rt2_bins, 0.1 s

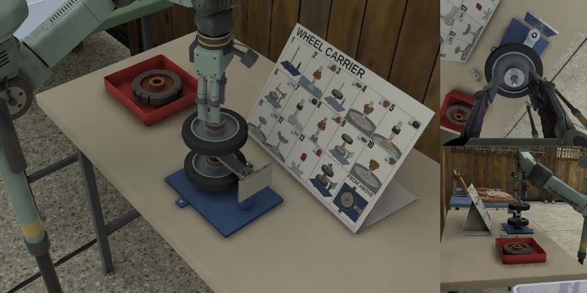R 391 -453 231, 0 0 -100, -98 -17 0, 53. Base. Camera -391 -926 915, 65 38 -66, 51 -86 0

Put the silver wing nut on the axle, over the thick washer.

0 134 132 135 128 128 131 173 128 128 128
